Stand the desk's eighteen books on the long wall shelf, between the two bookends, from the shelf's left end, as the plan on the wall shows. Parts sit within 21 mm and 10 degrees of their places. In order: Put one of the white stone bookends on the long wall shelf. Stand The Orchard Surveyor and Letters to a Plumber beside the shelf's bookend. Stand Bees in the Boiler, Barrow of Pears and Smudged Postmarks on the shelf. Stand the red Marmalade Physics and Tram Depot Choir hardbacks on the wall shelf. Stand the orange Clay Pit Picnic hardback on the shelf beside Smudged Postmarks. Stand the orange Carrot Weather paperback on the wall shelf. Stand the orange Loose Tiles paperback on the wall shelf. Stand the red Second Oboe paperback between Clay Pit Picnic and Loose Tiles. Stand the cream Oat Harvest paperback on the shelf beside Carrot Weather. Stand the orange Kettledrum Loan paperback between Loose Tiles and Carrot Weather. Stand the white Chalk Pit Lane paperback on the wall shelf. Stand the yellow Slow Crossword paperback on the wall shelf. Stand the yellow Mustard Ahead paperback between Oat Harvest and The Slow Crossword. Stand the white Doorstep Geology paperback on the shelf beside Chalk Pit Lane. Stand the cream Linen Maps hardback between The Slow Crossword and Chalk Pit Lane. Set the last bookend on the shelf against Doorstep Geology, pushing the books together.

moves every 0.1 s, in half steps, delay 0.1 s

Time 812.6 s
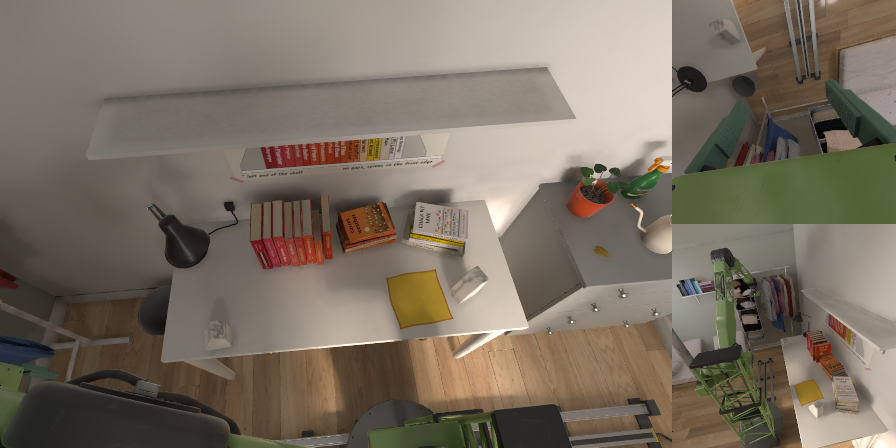C560 R369685267500600500509500400104e468566247

hold
B500500496
B500500487
B500500474
B499500461
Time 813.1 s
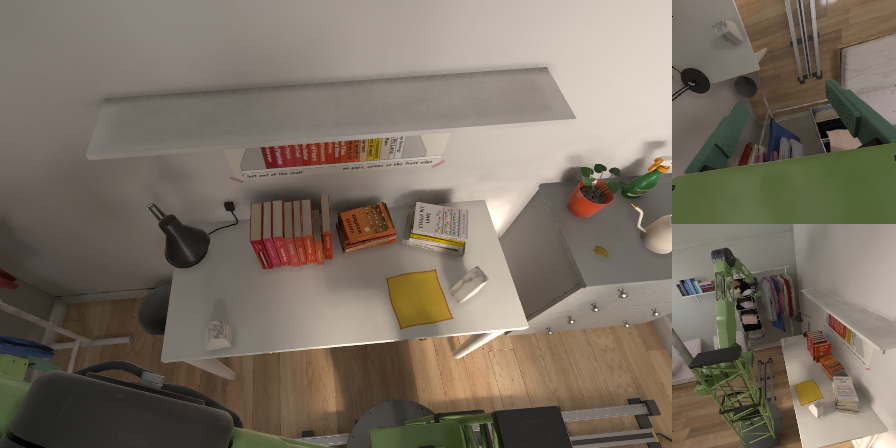C560 R370685272500600500506500400104e469566248

B499500449
B499500440
B499500433
B499500428
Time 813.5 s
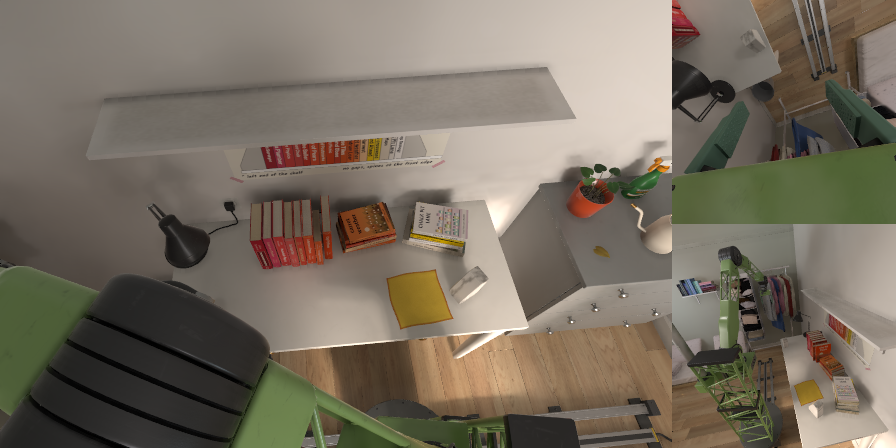C560 R379685304500600500490500401104e473566263

B499500426
B499499426
B499499428
B499500433
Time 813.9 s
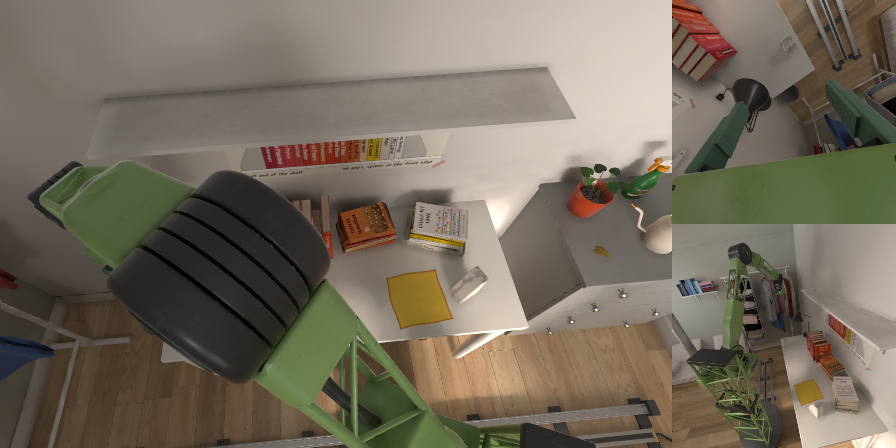C560 R401685344500600500468500405104e482566283

B499500440
B499500449
B499499460
B500499472
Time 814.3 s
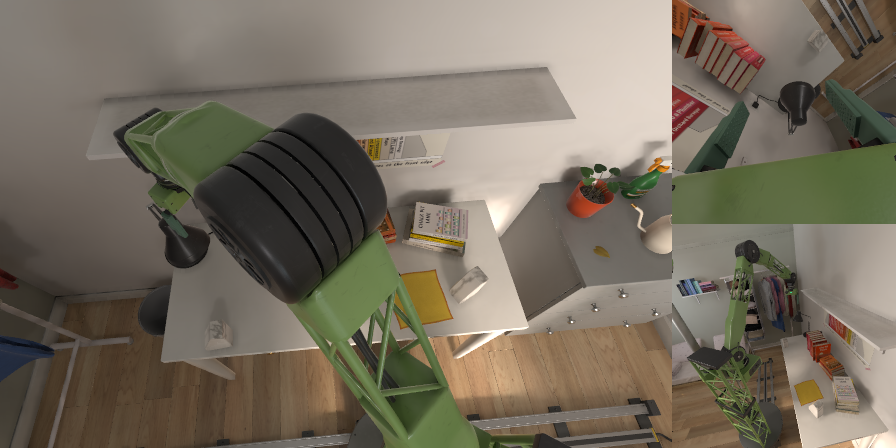C560 R423685371500600500452500412104e494566298

B500500485
hold
hold
hold
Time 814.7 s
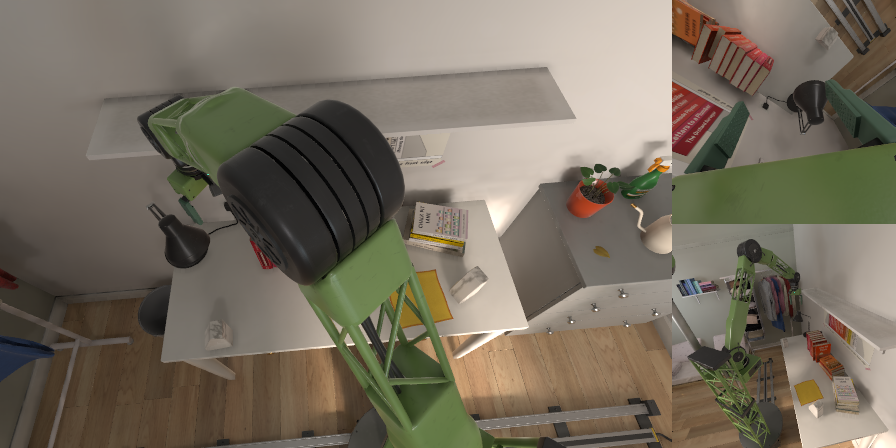C560 R429685377500600500449500414104e498566302

hold
R502522500504498499488
R506548503508496497500
R507574505514492498500
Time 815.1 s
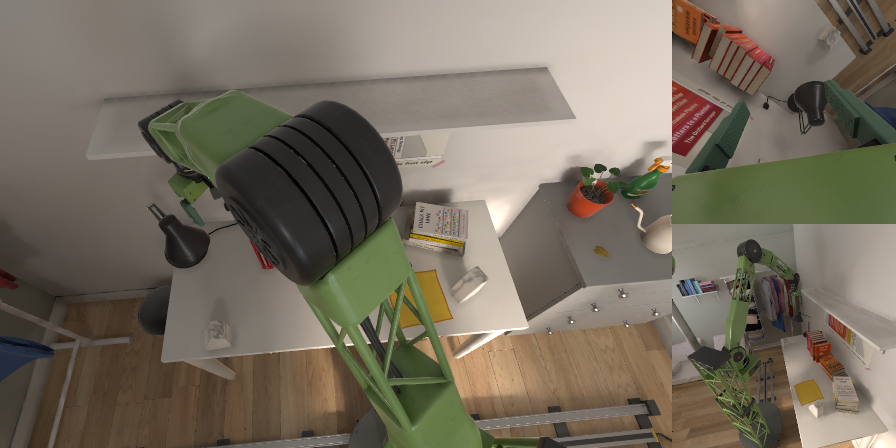C560 R429688377501600502449502414097e497567302

R508590503516488498500
R504598499518486499500
R498602498518484501500
R493602493514482502500
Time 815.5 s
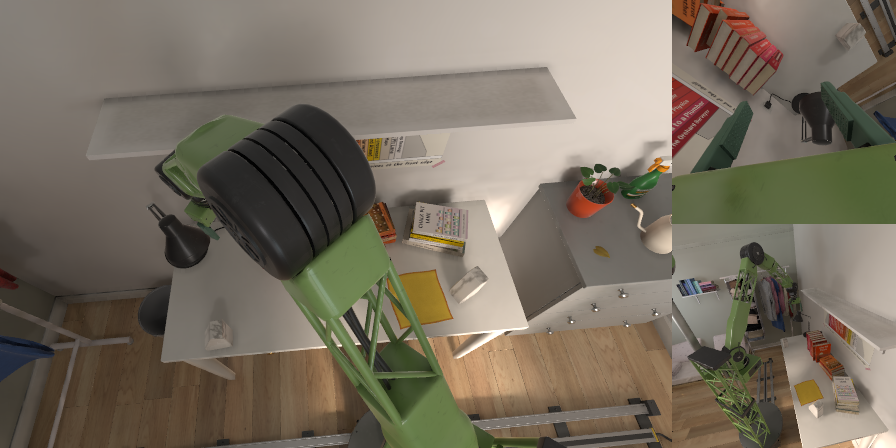C560 R430708377501599515458514410092e492570305

R488600486512480504500
R482600481511480506500
R479598477509480507500
R476596470505478509500
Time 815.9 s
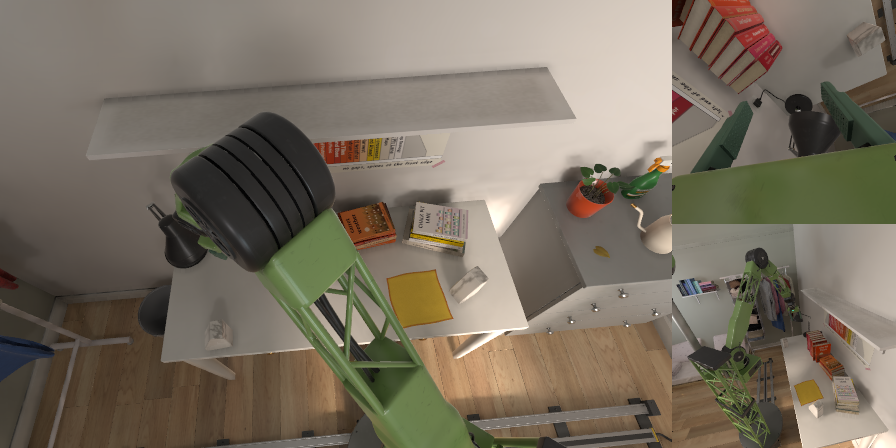C560 R427730374495597523471521407092e483577310

R473594464501478510500
R472592458501478510500
R472590456498478512500
R469588449494478511500
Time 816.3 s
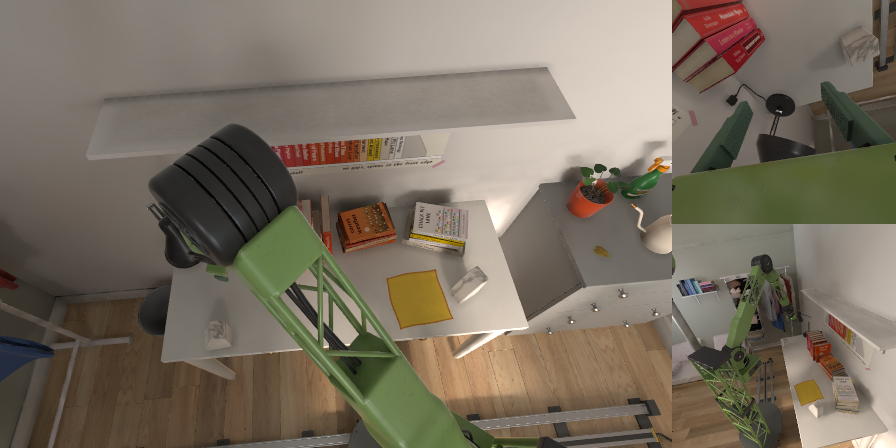C560 R421751366485596523485521403092e472586315

R470586443492480513500
R471584437492480513500
R473582434490480513500
R471580431486480514500
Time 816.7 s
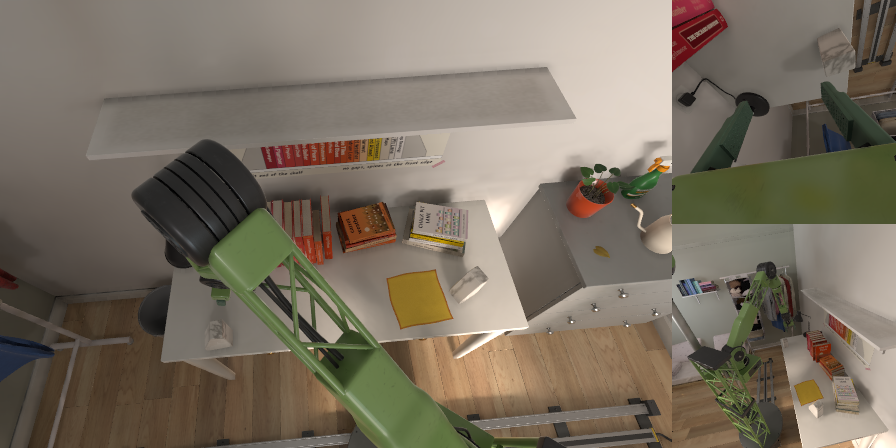C560 R414769354473595515499515401092e460598321

R472578427484480514500
R476572428484482514500
R480562430486484512500
R486548445488488510500
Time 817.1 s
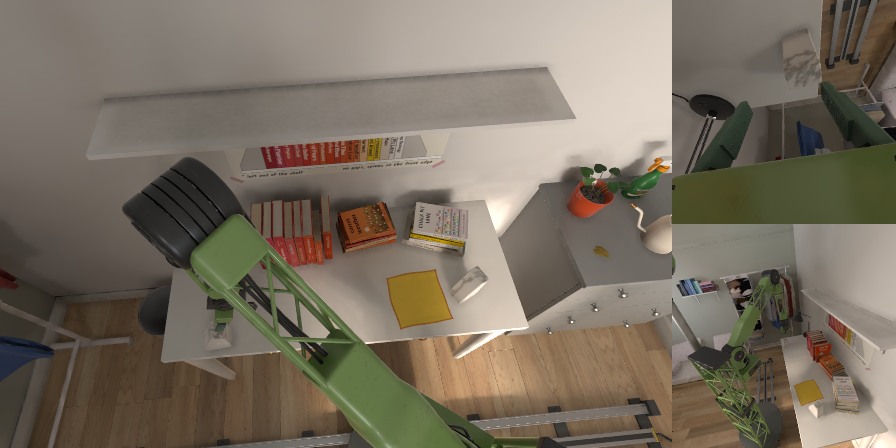C560 R408786338462593500512505401092e449612325

R489532462491492507500
R495516481
hold
hold
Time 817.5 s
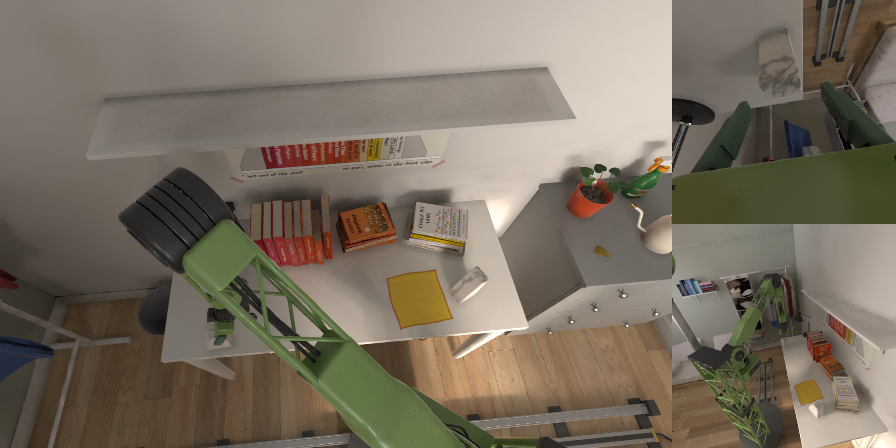C560 R406792331459591493517500401092e443619327

hold
hold
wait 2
R492518499
R482536497
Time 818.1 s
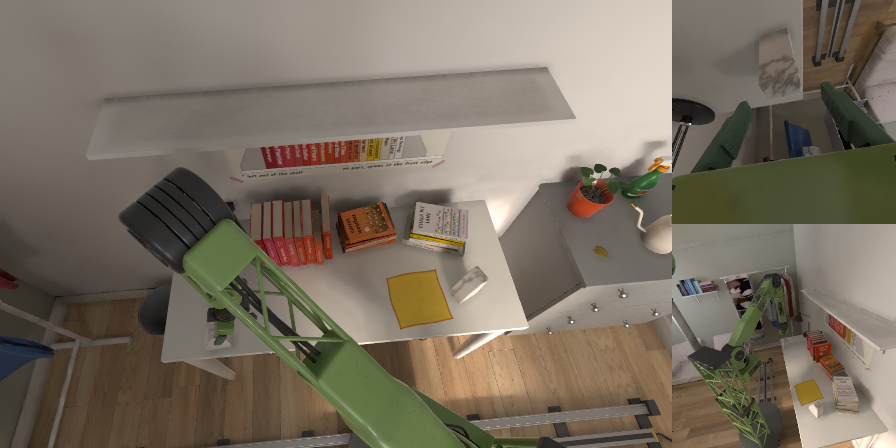C560 R406792331459591493517500401092e443619327

R474556496
R472564496
R470566498500498502500
R470564496
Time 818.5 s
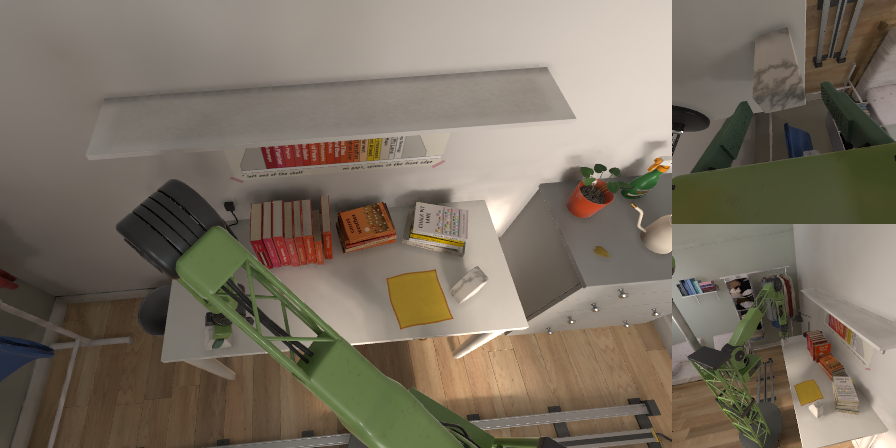C560 R401802331459591493517500401092e436630328

R476550497500500500500
R484534498
R492516501
hold
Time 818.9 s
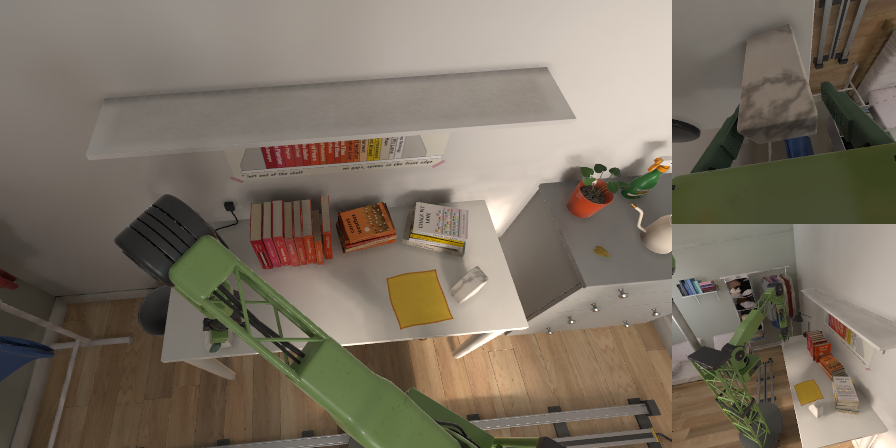C560 R396814330459591493518500402092e430641329

hold
R500500500500500500460
R500500500500500500460
R500500500500500500460
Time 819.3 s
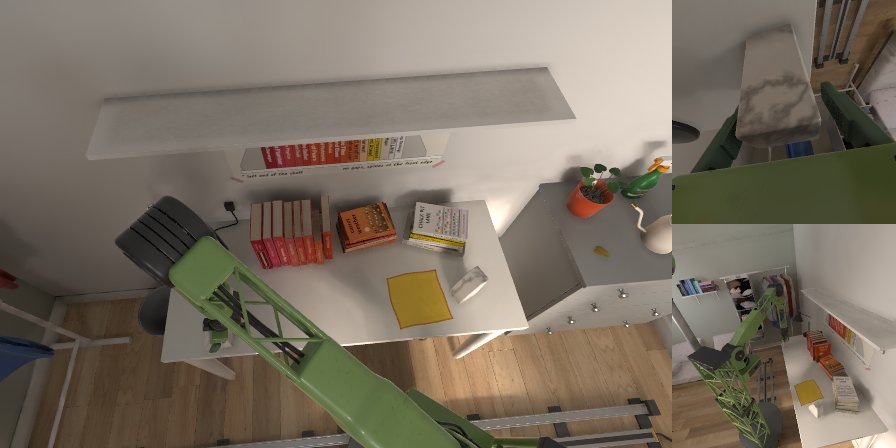C560 R396814330458591493518500402092e429642330

R500500500500500500468
hold
hold
hold
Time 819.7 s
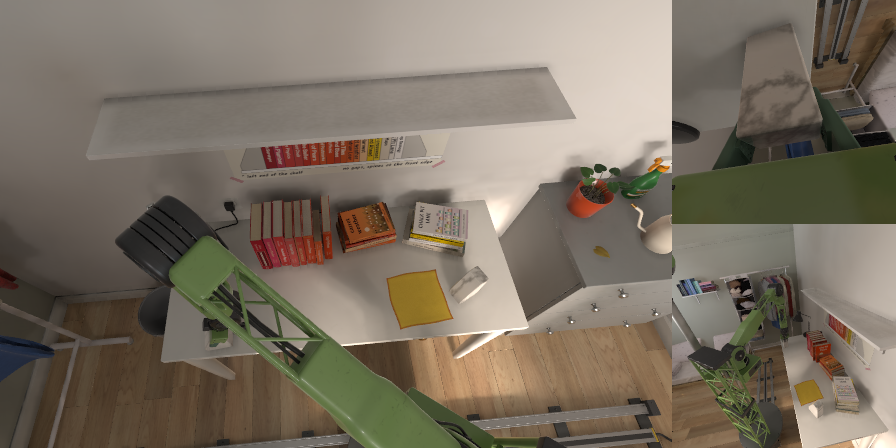C560 R396814330458591492518500402060e429642330

hold
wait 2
R500478500
R500452500
R497420504
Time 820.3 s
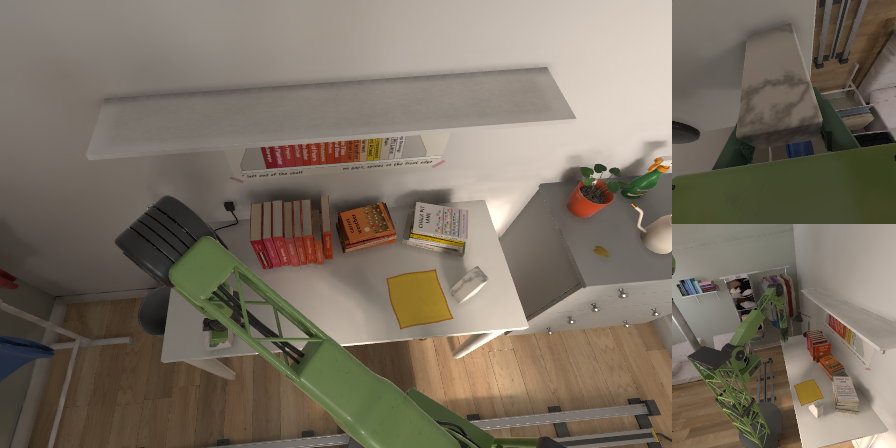C560 R396814330459591492517500402060e430641329

R497396508
R492386511500502502500
R488382512
R486382512
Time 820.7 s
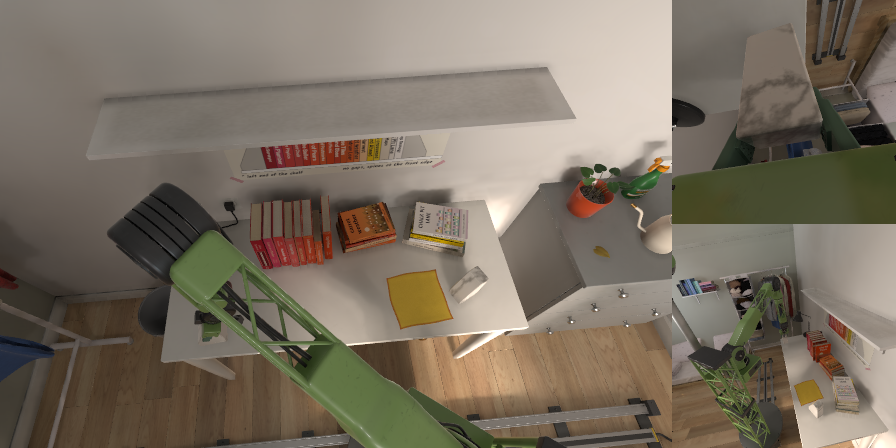C560 R395795331459591492517499401060e438623324

R486382514502502502500
R486384516
R483388518
R479394519500502500500
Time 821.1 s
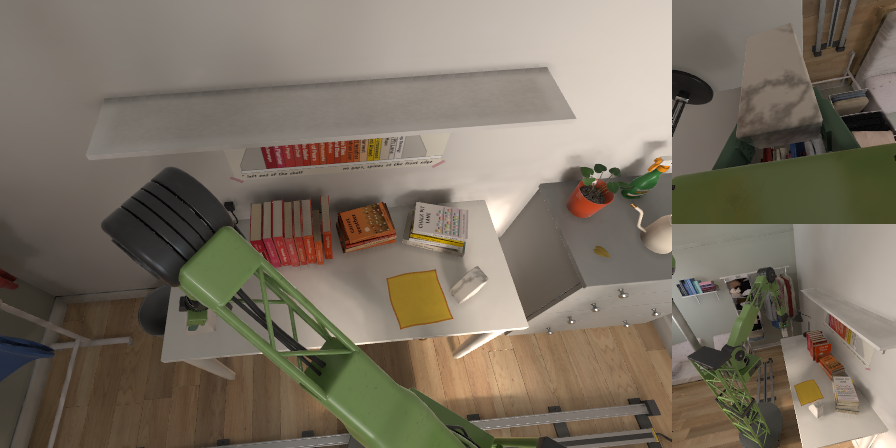C560 R392771334459591493516500401060e449605316

R477398521
R474402525500502502500
R472404528
R469404530502502502500
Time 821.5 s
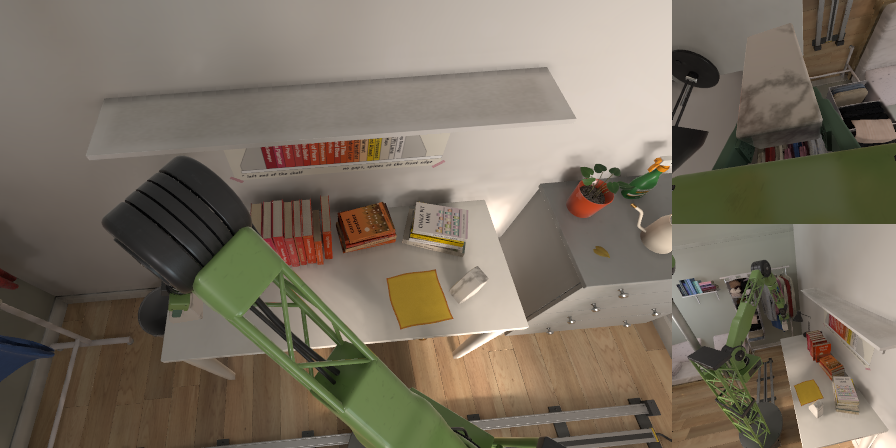C560 R387751338459591493515499401060e459592310

R465400533
R465396535
R468392538500502502500
R475392535
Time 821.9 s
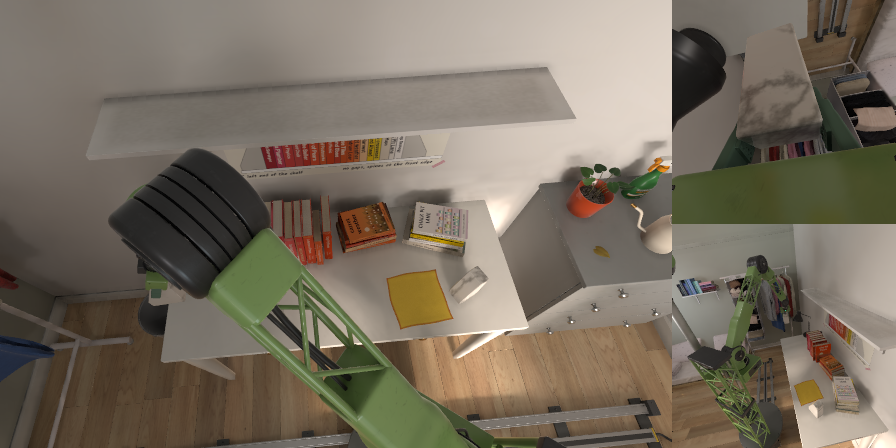C560 R380731346459591494514500401060e466584305

R479390533502502502500
R481390532
R483388532500502502500
R487388533500502502500
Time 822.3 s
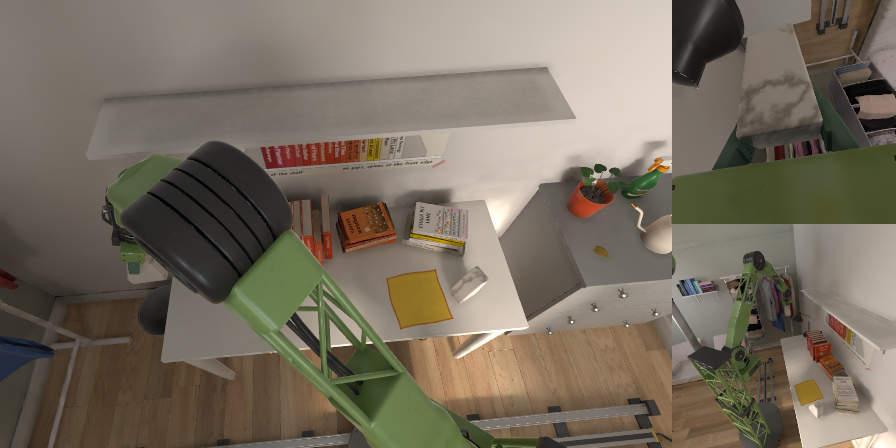C560 R375708353459591494513500401060e473578302

R487390533502502502500
R488390531502502502500
R487390533
R488392541500502502500
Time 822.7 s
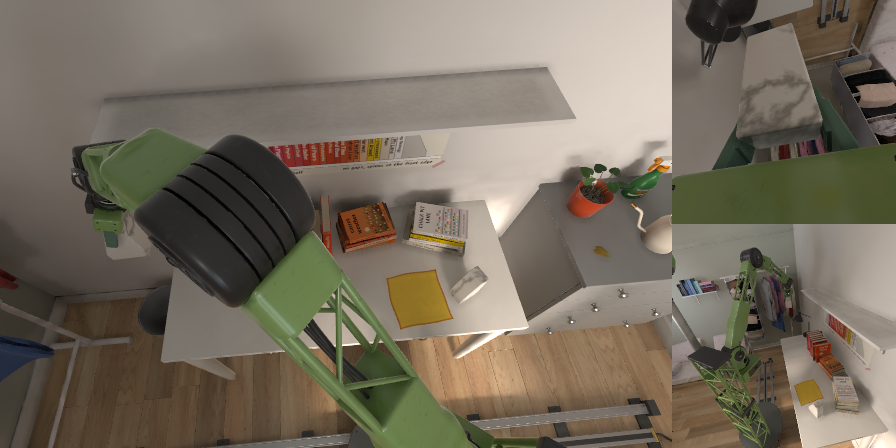C560 R372685360459591495511500401060e479574300

R488394545
R487396549502502502500
R486400555
R486404559502502502500
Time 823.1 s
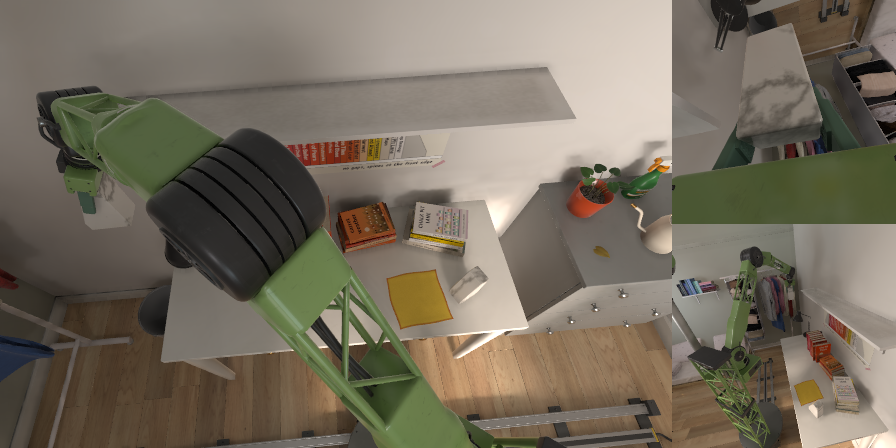C560 R369663370459591495510499401060e481574301

R485412561500502502500
R486424557
R492442545
R494460527502502502500
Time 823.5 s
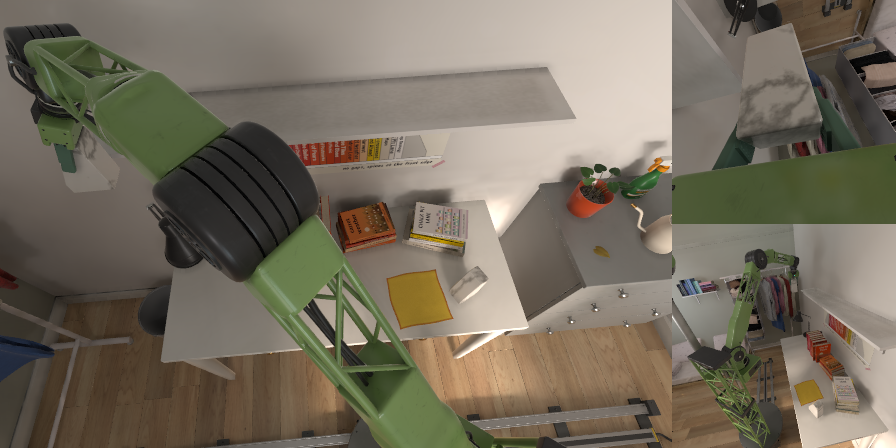C560 R366645383459591496509499400060e478578308

R499478510
hold
hold
hold
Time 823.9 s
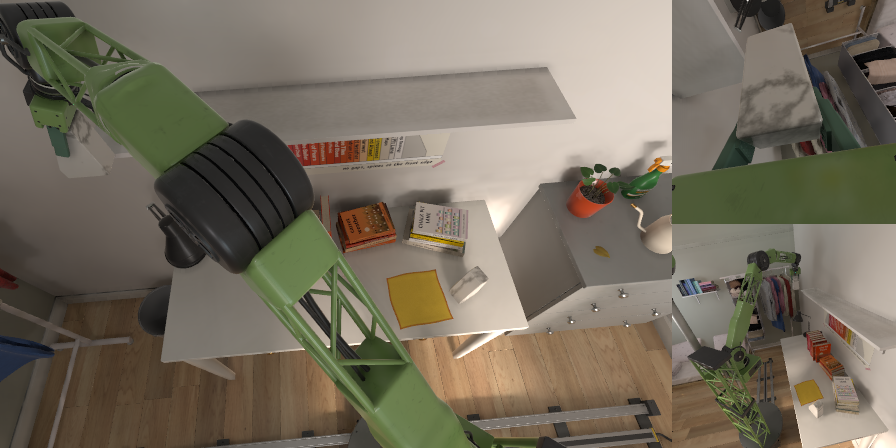C560 R365641386458591497508500400060e477580311

hold
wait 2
R501494522
R497496548
R493500578
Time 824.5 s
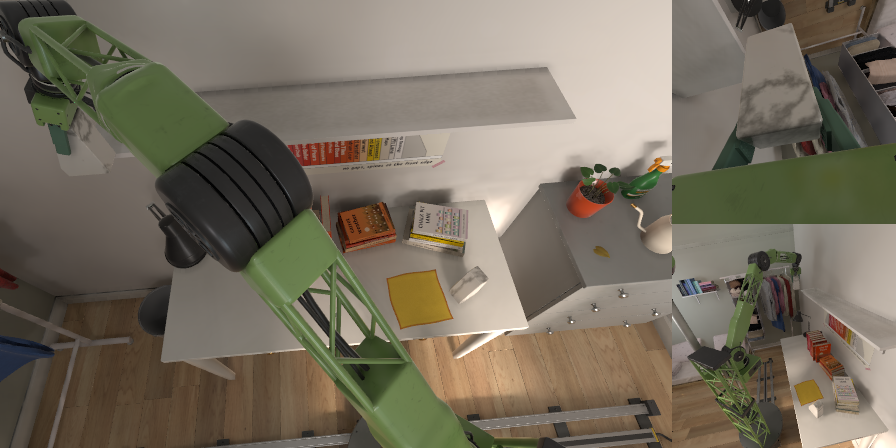C560 R365641389458591497508500400060e477581312

R493502592
R492502600
R492506598
R493514580
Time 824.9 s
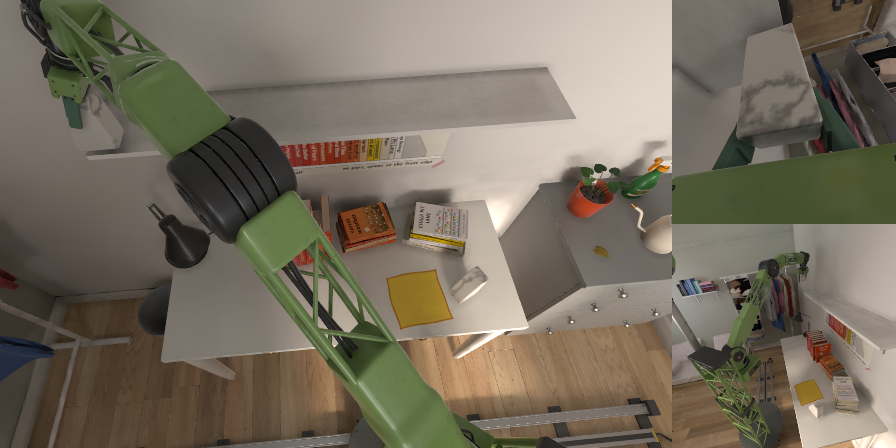C560 R364643410458591496508500400060e471594327

R496522556
R500520528
R503516508
R504504499
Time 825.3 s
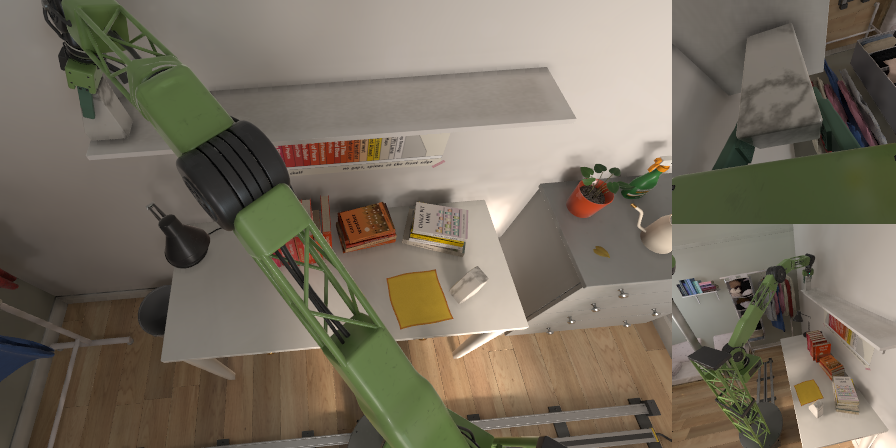C560 R362649421458591496508500400060e466606338

hold
hold
R500500498
R498508498500500500522
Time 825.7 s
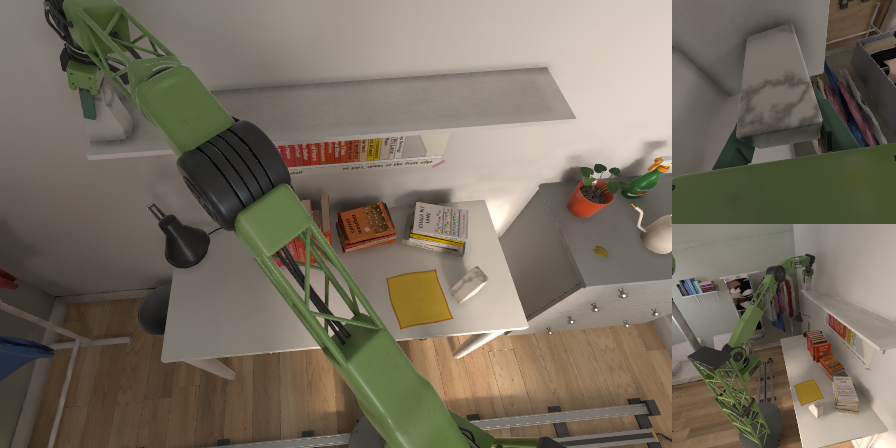C560 R363649420458591497508500400060e467606338

R498508500
R498506500
hold
R502496500
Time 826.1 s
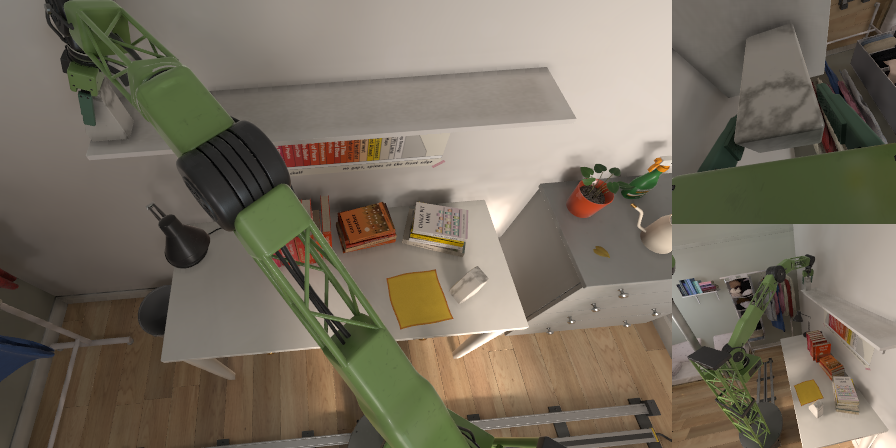C560 R362650420458591497508500400082e466606338

hold
R500498500
hold
R502496500
R510478501
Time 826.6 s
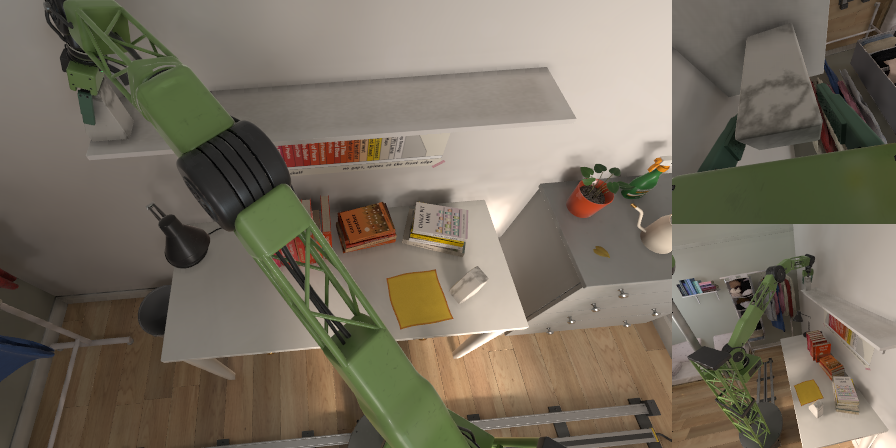C560 R363650420458591497508500400082e466606338

R522454503
R534430503
R540416504
R538418499
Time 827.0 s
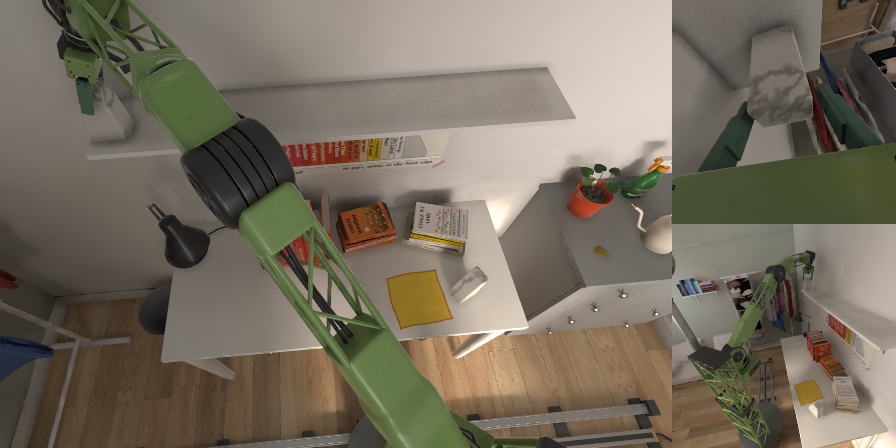C560 R367640421458591497508500400082e469604338

R534428487
R526452461
R519472436
R513488411
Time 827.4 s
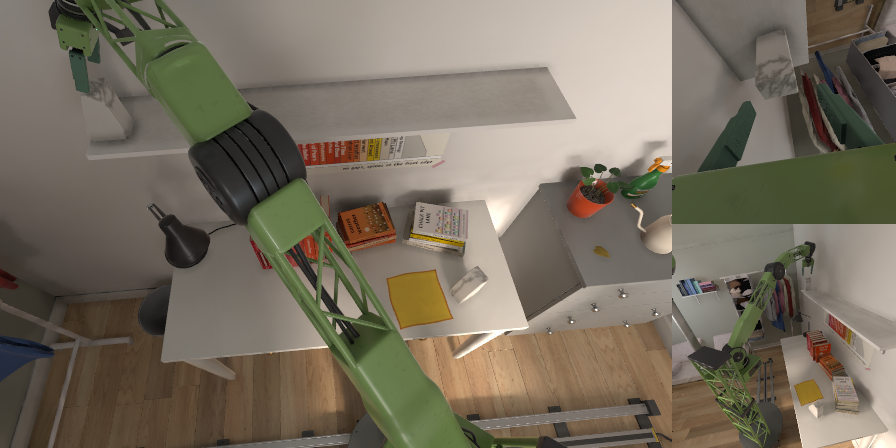C560 R374626418458591497508500400082e474598335

R511498396
R512502391500498500500
R511506394502498502500
R505526408509494507500
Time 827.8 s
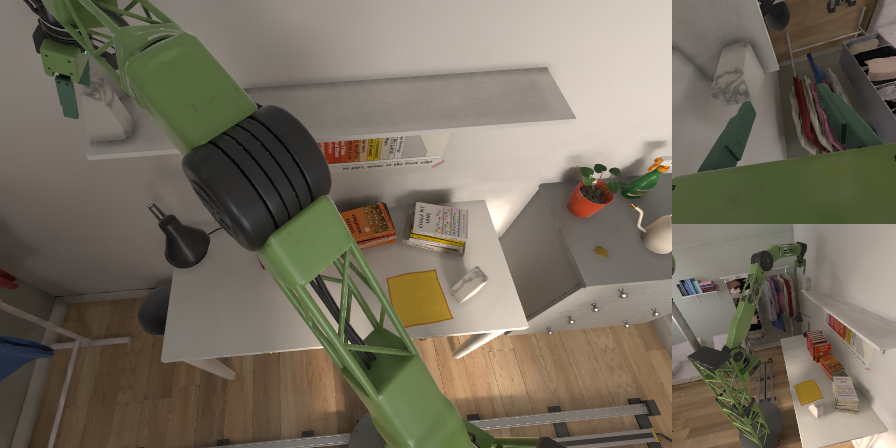C560 R377624396457590497509500400082e483579315

R499546421515490510505
R499564435520488513500
R497576447526488516500
R504584456530488516500
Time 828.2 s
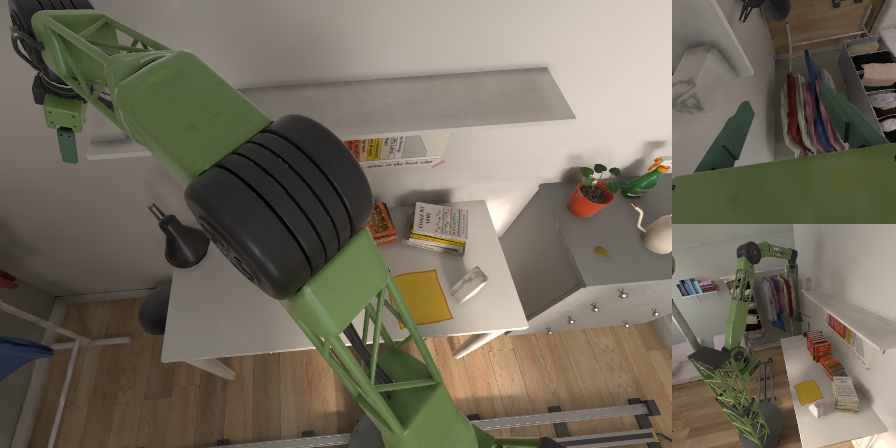C560 R377634378451587503515512402087e492567298

R509588465533490513500
R514594476535492509500
R517596482536494505500
R524596485536496501500
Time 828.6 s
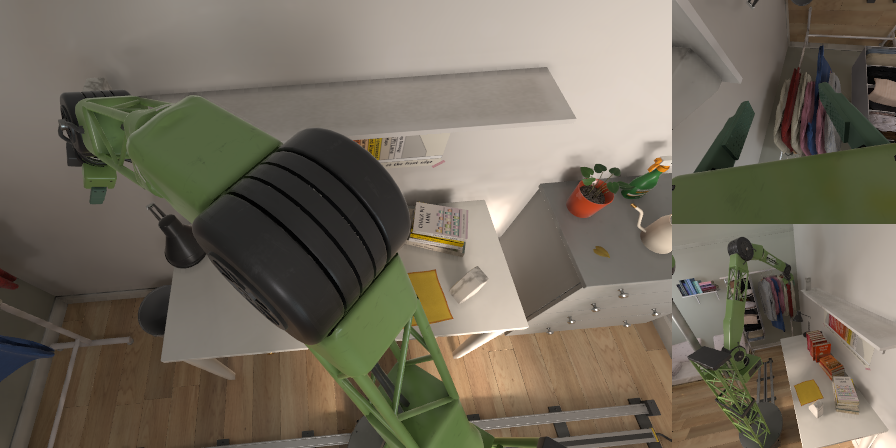C560 R378653370442579519520537409087e497561288

R529598492535498497500
R535598499533500493500
R538600501534500491500
R544600504534500487500
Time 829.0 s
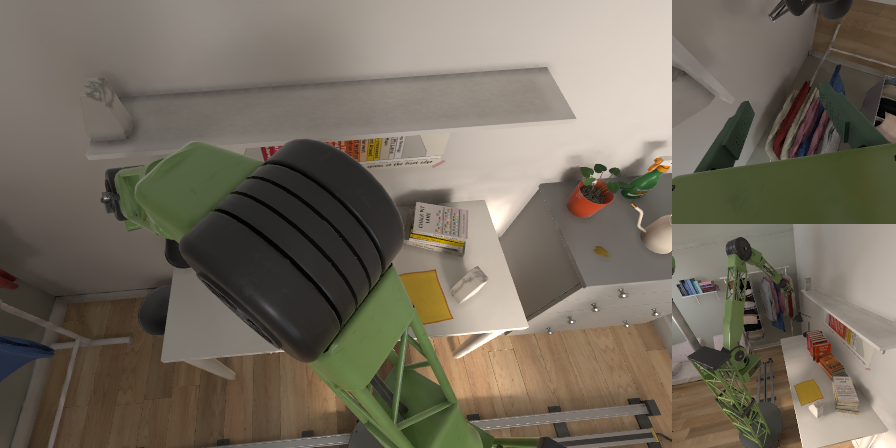C560 R384675368442572538523559423087e495562286

R550600507533500484500
R557604510531502480500
R553600510529502478500
R553594510530500476500
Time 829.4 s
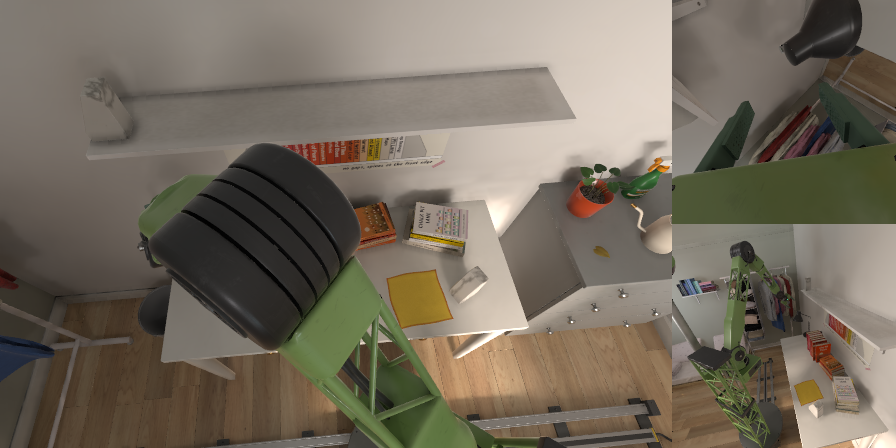C560 R395696369450567555531573439087e487566290

R553592510528500474500
R553590512526502473500
R551586509526500473500
R549582509526500473500
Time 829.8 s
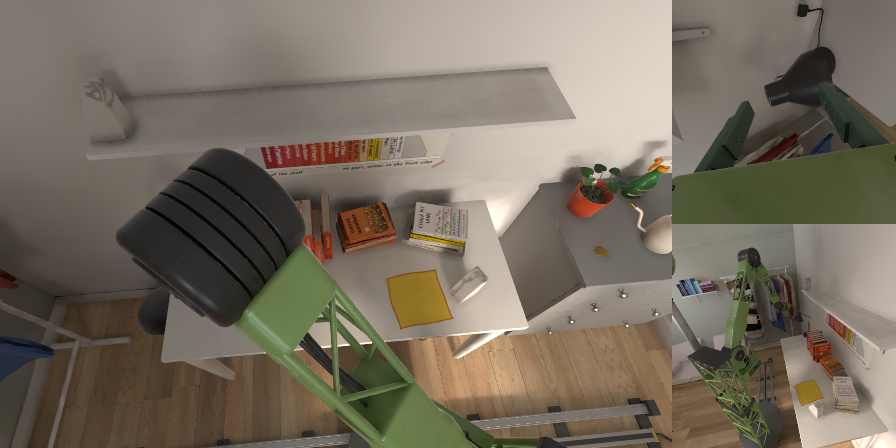C560 R406717371462562569545577455087e474575296

R547578509524500473500
R545576508524498471500
R545574508522498471500
R541572508522498471500
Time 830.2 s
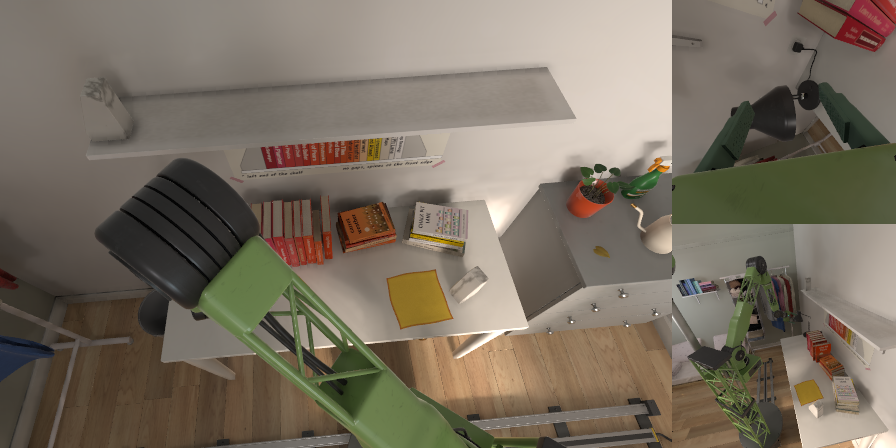C560 R417734373474555579562573470087e460588304

R539568508522498471500
R537566507522498471500
R535566509522498471500
R531564508522498471500
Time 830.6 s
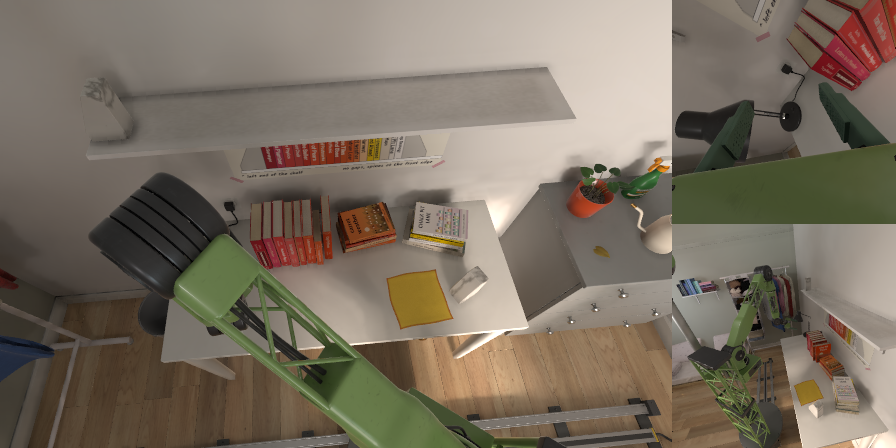C560 R426749374483546587577561483087e446605313

R529562506522496471500
R527560506522496471500
R525560508522496471500
R521556507522496473500
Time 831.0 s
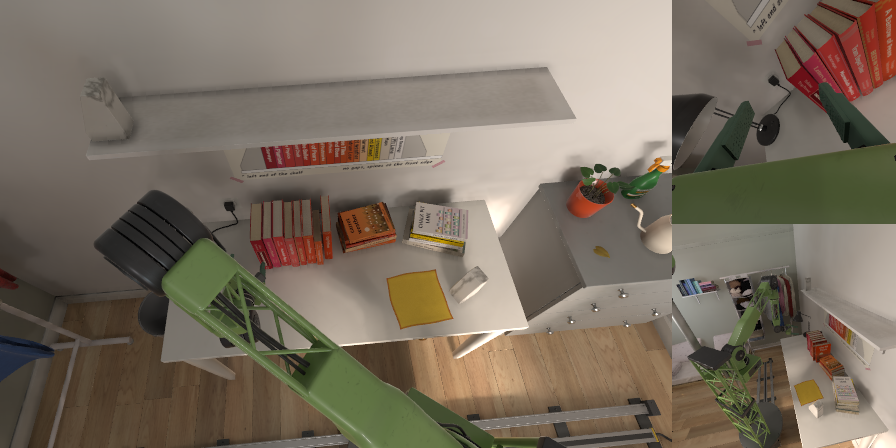C560 R432763376489534593590544494087e433626320

R520550505522498475500
R516540502517498480500
R510528501512498488500
R506512501
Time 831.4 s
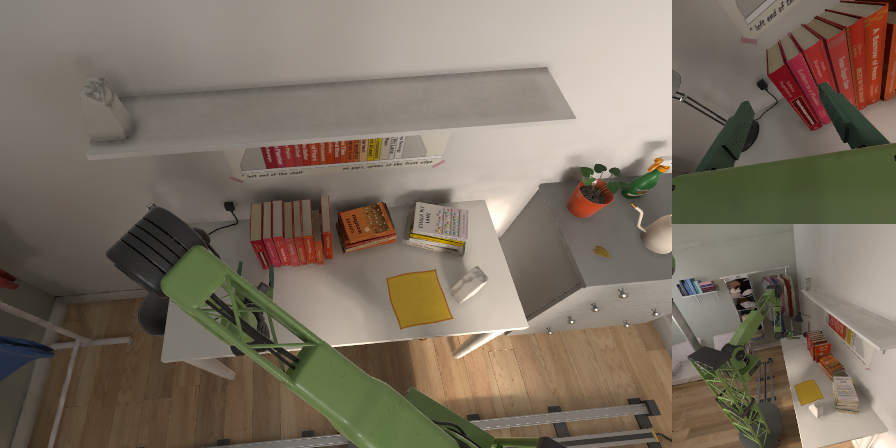C560 R436774377492522597596527502087e425646326

R502504500502500498500
hold
hold
R502510500503500494500
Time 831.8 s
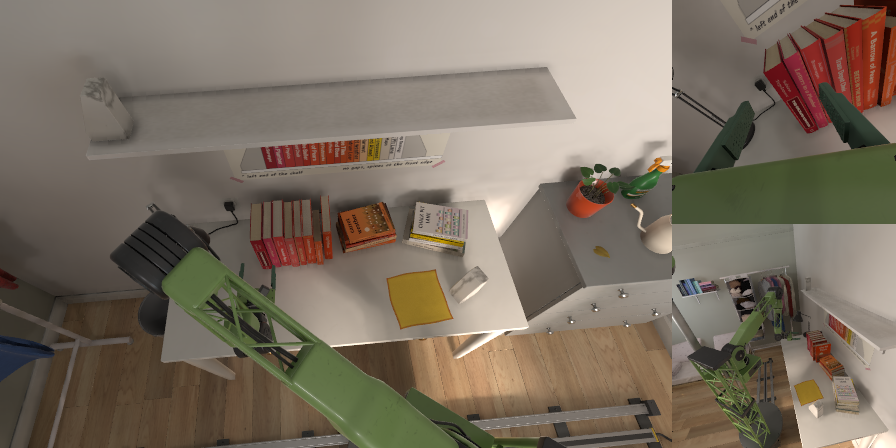C560 R437775377492519598597524503087e423650328

R504520501508498489500
R504532503514498486500
R506538503519498482500
R506542501519496480500
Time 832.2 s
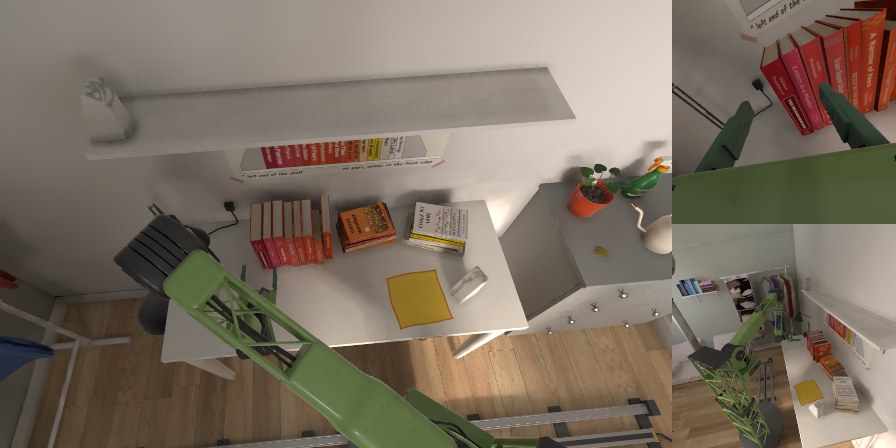C560 R438779377493514599598517505087e421658329

R508538501519498480500
R506528501514498486500
R502520500509498491500
R502510500505500495500
